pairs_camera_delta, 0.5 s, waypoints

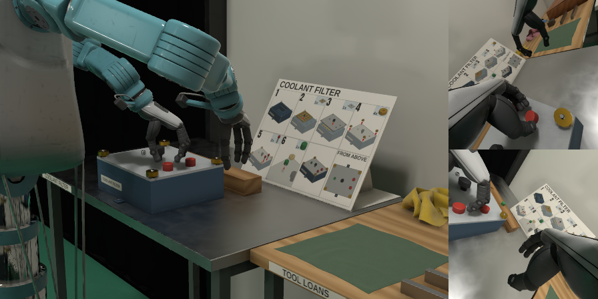R 22 24 1416, 0 97 24, 47 -21 86, 49, tips 16 15 124, 23 79 125, 6 79 125. L -137 18 1537, 0 97 24, -99 3 -13, 32, tips 15 -23 124, 24 -70 125, 6 -71 125. Base. Camera 511, 0 -97 -24

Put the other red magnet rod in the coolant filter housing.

R: position x=-1 y=+0 z=+0 grip=-1 thumb thumb_x=+1 thumb_y=+0 thumb_z=+0 index index_x=+0 index_y=+0 index_z=+0 middle middle_x=+1 middle_y=+1 middle_z=+0 | L: position x=+0 y=-4 z=-1 rotation rx=+0.0 ry=+0.0 rz=+0.1 grip=-8 thumb thumb_x=+0 thumb_y=-4 thumb_z=+0 index index_x=+0 index_y=+4 index_z=+0 middle middle_x=+0 middle_y=+5 middle_z=+0 | base forward=+0 left=+1 turn_left=+0.0
